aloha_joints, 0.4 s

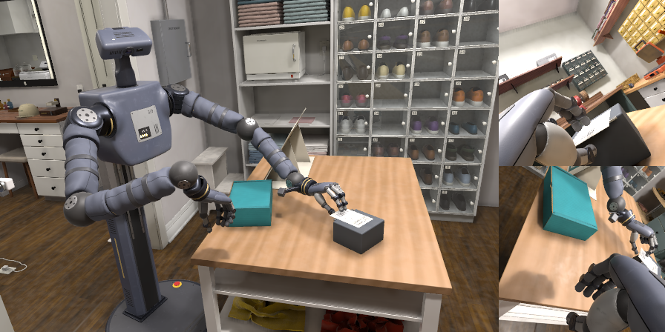R joints 48 38 -36 88 84 -88 -53, 546 -196 980, 2 -3 -100, 9 100 -3, 30, tips 15 24 124, 21 69 125, 4 69 125, -12 70 122, -28 72 109. L joints 66 19 -104 40 96 31 -3, 807 136 920, 74 -30 -60, -57 20 -80, 26, tips 15 -27 124, 23 -67 125, 6 -67 125, -10 -40 66, -21 -39 60. Torso joints 750. Base. Camera 1164 -942 1523, -51 79 -36, 85 52 -7
[1.151, 0.338, -1.817, 0.704, 1.675, 0.547, -0.045, 0.27, 0.015, -0.027, 0.124, 0.023, -0.067, 0.125, 0.006, -0.067, 0.125, -0.010, -0.040, 0.066, -0.021, -0.039, 0.060, 0.841, 0.670, -0.636, 1.540, 1.461, -1.532, -0.921, 0.31, 0.015, 0.024, 0.124, 0.021, 0.069, 0.125, 0.004, 0.069, 0.125, -0.012, 0.070, 0.122, -0.028, 0.072, 0.109, 0.750, 0.000, 0.000, 0.000]

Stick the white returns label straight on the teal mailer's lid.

[1.151, 0.339, -1.817, 0.705, 1.676, 0.546, -0.047, 0.18, 0.015, -0.031, 0.124, 0.023, -0.062, 0.125, 0.006, -0.063, 0.125, -0.010, -0.040, 0.066, -0.021, -0.039, 0.060, 0.841, 0.670, -0.636, 1.540, 1.461, -1.532, -0.921, 0.31, 0.015, 0.025, 0.125, 0.021, 0.069, 0.125, 0.004, 0.069, 0.125, -0.012, 0.070, 0.122, -0.027, 0.071, 0.109, 0.750, 0.000, 0.000, 0.000]
